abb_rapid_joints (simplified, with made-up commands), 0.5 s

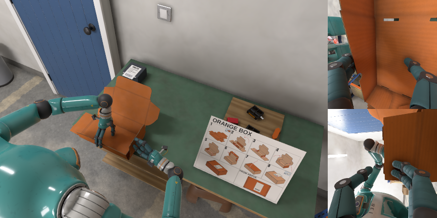R joints 14 47 -15 95 -34 61 -101, 406 -166 153, 21 97 13, 2 12 -99, 43, tips 0 -31 145, 12 30 147, -12 28 146. L joints 68 26 -54 80 -100 100 61, 405 34 42, -37 -8 -92, 93 -3 -37, 100, tips 0 59 146, 12 -58 147, -12 -58 146. Torso joints 467. Base. Camera -62 -530 1161, 56 27 -79, 44 -90 1
T_ROB_R: MoveAbsJ [14.0,46.5,-15.0,95.5,-33.6,60.6,-100.6], v10, fine, tool0;
T_ROB_R: g_MoveTo 43.0;
T_ROB_R: Set_thumb [0.0,-31.0,145.3];
T_ROB_R: Set_index [11.5,30.4,146.6];
T_ROB_R: Set_middle [-11.5,27.8,146.5];
T_ROB_L: MoveAbsJ [67.7,26.1,-54.5,79.9,-99.7,100.5,60.5], v10, fine, tool0;
T_ROB_L: g_MoveTo 100.2;
T_ROB_L: Set_thumb [0.0,59.2,145.9];
T_ROB_L: Set_index [11.5,-58.3,147.0];
T_ROB_L: Set_middle [-11.5,-58.0,146.4];
Set_torso [467.2];
Set_base [0.0,0.0,0.0];

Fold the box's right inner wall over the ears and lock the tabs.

T_ROB_R: MoveAbsJ [15.2,43.9,-16.0,94.4,-33.9,60.4,-101.7], v40, fine, tool0;
T_ROB_R: g_MoveTo 44.1;
T_ROB_R: Set_thumb [0.0,-30.9,145.3];
T_ROB_R: Set_index [11.5,30.2,146.5];
T_ROB_R: Set_middle [-11.5,30.9,147.1];
T_ROB_L: MoveAbsJ [67.6,25.4,-54.7,77.6,-99.1,100.7,59.1], v20, fine, tool0;
T_ROB_L: g_MoveTo 108.0;
T_ROB_L: Set_thumb [0.0,67.2,143.9];
T_ROB_L: Set_index [11.5,-57.1,146.0];
T_ROB_L: Set_middle [-11.5,-57.6,146.4];
Set_base [-0.1,-0.1,0.0];
